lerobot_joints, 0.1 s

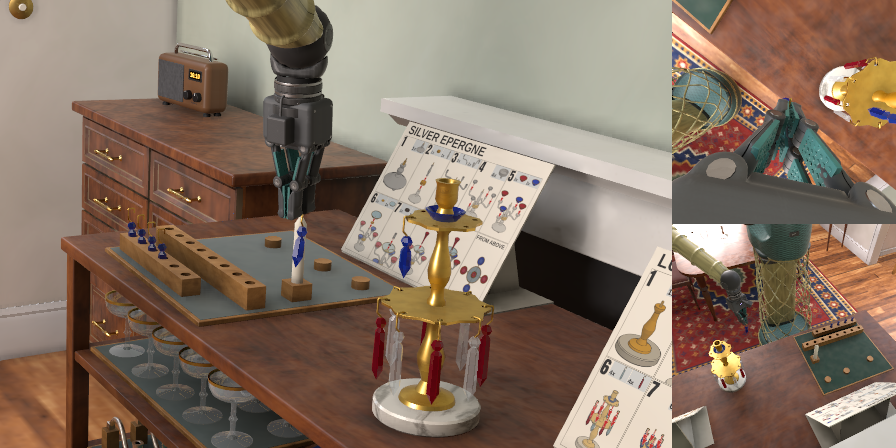R joints 139 69 23 122 93 60 16, 592 -421 280, 8 5 -100, 45 -89 -1, 2. Torso joints 847. Base. Camera -111 -1728 657, 49 83 -26, 87 -49 7
{"j1.pos": 139.1, "j2.pos": 68.8, "j3.pos": 23.1, "j4.pos": 122.0, "j5.pos": 92.6, "j6.pos": 59.6, "j7.pos": 16.4, "grip.pos": 1, "t1.pos": 846.9, "forward.pos": 0.0, "left.pos": 0.0, "turn_left.pos": 0.0}

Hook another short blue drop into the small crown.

{"j1.pos": 143.7, "j2.pos": 74.0, "j3.pos": 20.7, "j4.pos": 118.4, "j5.pos": 93.6, "j6.pos": 64.4, "j7.pos": 6.4, "grip.pos": 0, "t1.pos": 846.9, "forward.pos": 0.0, "left.pos": 0.0, "turn_left.pos": 0.0}
